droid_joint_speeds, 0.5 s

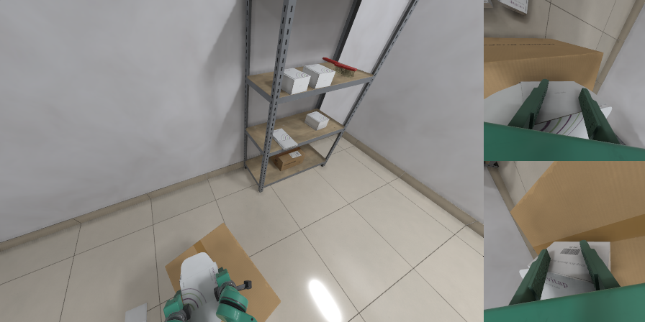R joints -43 -17 30 66 7 -60 -53, 388 81 612, 43 22 -88, -79 -38 -48, 54. L joints -11 -35 1 110 144 63 117, 311 243 611, 44 19 -88, 79 37 48, 55. Torso joints 255. Base. Head 0 47. Camera 280 0 1478, 68 0 -73, 0 -100 0

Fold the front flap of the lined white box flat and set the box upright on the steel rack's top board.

[0.05, -0.26, 0.37, 0.41, 0.27, -0.65, 0.11, 0.47, -0.04, -0.20, 0.26, 0.49, -0.14, 0.67, -0.38, 0.46, 0.000, 0.000, 0.000, 0.000, 0.00, 0.00]
